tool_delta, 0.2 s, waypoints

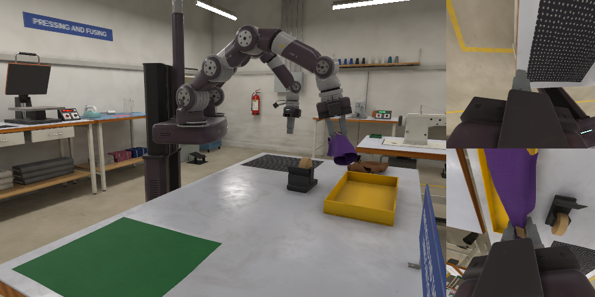R 359 150 949, 22 97 -6, -94 23 26, 25. L 344 211 1579, -7 99 -13, -60 -14 -79, 0. Base. Camera 1195, 0 19 98, 100 0 0

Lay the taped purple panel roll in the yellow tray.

R509451534508507526497 L499499500499501499500 B500500500
